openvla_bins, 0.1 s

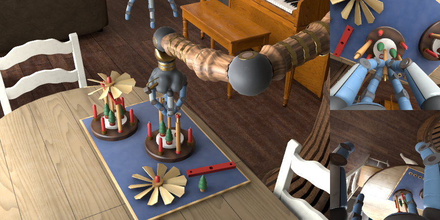R -60 -431 1970, 3 83 56, 7 56 -83, 195, tips 0 -110 179, 109 0 179, 0 109 179, -109 0 179. L 15 1 1565, 5 82 58, -99 11 -8, 6, tips 0 13 179, 14 0 178, 1 -12 179, -12 0 179. Camera 1055, -3 -83 -56

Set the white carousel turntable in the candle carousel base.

128 128 128 128 128 128 255 128 128 128 128 128 128 128 128 128 128 128 128 127 129 129 128 128 128 0 128 128 128 128 128 128 128 128 128 128 128 128
